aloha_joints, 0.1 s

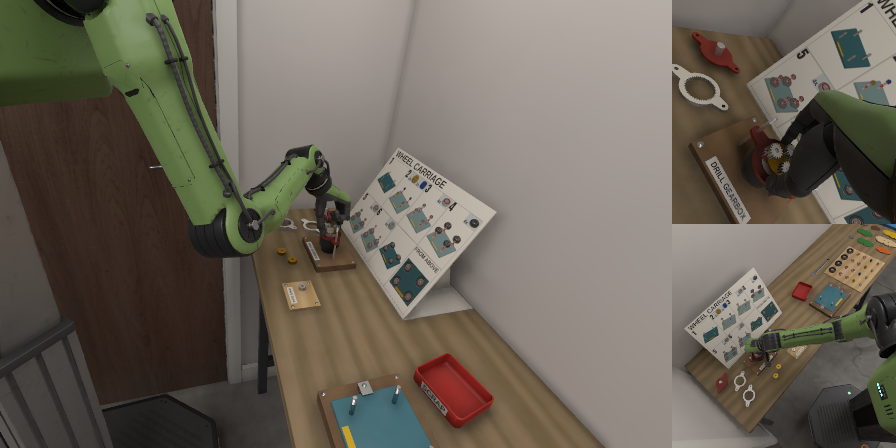R joints -1 23 103 -72 26, 470 -336 86, -5 -13 -99, 93 -37 0, 26, tips 15 18 124, 15 74 126, 6 44 74, -10 40 66. Torso joints 883. Base. Camera -287 -607 533, 83 28 -47, 38 -92 12
[-0.015, 0.395, 1.805, -1.250, 0.450, 0.27, 0.015, 0.018, 0.124, 0.015, 0.074, 0.126, 0.006, 0.044, 0.074, -0.010, 0.040, 0.066, 0.883, 0.000, 0.000, 0.000]

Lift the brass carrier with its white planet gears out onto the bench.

[-0.015, 0.395, 1.805, -1.250, 0.450, 0.19, 0.015, 0.023, 0.124, 0.015, 0.069, 0.126, 0.006, 0.044, 0.074, -0.010, 0.040, 0.066, 0.883, 0.000, 0.000, -0.001]
